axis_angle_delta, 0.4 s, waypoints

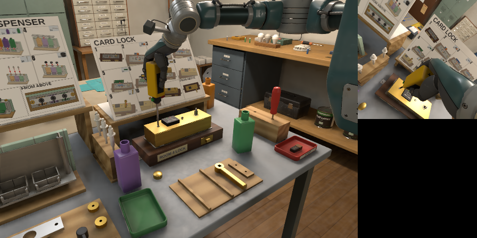R 604 164 1056, -1 5 -100, 97 22 0, 36, tips 16 19 124, 23 70 125, 6 71 125, -10 43 56, -22 42 51. Camera -85 472 1288, 78 -44 -44, -50 -87 -1

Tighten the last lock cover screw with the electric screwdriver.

position: 0.0 -0.1 0.7; rotation: 0.29 -0.08 -0.95 0.7; gripper: 2.1; thumb: 1.3 3.1 -1.0; index: -0.2 -1.3 -0.4; middle: -0.1 -1.6 -0.5; ring: 0.0 0.0 0.0; little: 0.0 0.0 0.0
